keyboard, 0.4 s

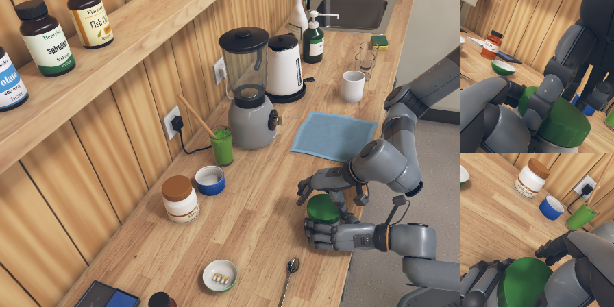R 151 730 615, -2 100 2, -83 -2 56, 96, tips 17 -10 123, 29 105 124, 6 106 125, -13 40 67. L 153 772 607, -48 38 79, 88 15 45, 87, tips 20 11 123, 28 -93 125, 6 -93 126, -16 -90 120. Camera 1721, -7 65 76, 99 11 0

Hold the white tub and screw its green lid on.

R> q7 thumb 0 -1 0 L> x15
